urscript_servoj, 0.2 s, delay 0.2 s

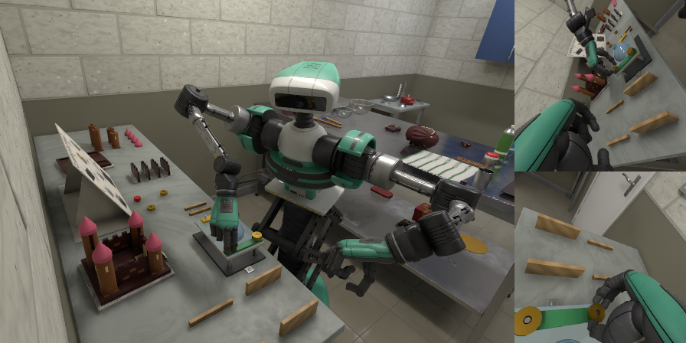R joints 130 25 -118 108 84 -40 48, 491 46 93, 0 -1 -100, 75 67 -1, 22, tips 16 30 123, 24 67 125, 6 67 125, -10 42 56, -22 41 51. L joints 101 82 -78 88 132 -74 -87, 518 367 188, 39 -13 -91, -4 99 -16, 16, tips 17 -26 107, 17 -69 108, 6 -44 74, -10 -40 66, -21 -39 60. Torso joints 206. Base. Camera 988 482 658, -72 -53 -45, -61 79 7
servoj([2.2619, 0.4386, -2.0648, 1.8927, 1.4680, -0.6998, 0.8310]) # right
rq_move(196) # right
set_thumb([0.016, 0.030, 0.123]) # right
set_index([0.024, 0.067, 0.125]) # right
set_middle([0.006, 0.067, 0.125]) # right
set_ring([-0.010, 0.042, 0.056]) # right
set_little([-0.022, 0.041, 0.051]) # right
servoj([1.7639, 1.4228, -1.3608, 1.5441, 2.3125, -1.2995, -1.5255]) # left
rq_move(214) # left
set_thumb([0.017, -0.026, 0.107]) # left
set_index([0.017, -0.069, 0.108]) # left
set_middle([0.006, -0.044, 0.074]) # left
set_ring([-0.010, -0.040, 0.066]) # left
set_little([-0.021, -0.039, 0.060]) # left
set_torso([0.206])
set_base([0.000, 0.000, 0.0000])

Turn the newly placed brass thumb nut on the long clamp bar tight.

servoj([2.2195, 0.2438, -1.9700, 1.8484, 1.2868, -1.2418, 1.7273]) # right
rq_move(236) # right
set_thumb([0.015, 0.042, 0.120]) # right
set_index([0.023, 0.060, 0.123]) # right
set_middle([0.006, 0.061, 0.123]) # right
set_little([-0.021, 0.041, 0.052]) # right
servoj([1.7636, 1.4200, -1.3613, 1.5416, 2.3117, -1.2991, -1.5257]) # left
set_thumb([0.017, -0.025, 0.107]) # left
set_little([-0.021, -0.039, 0.059]) # left
set_base([0.000, 0.000, -0.0003])
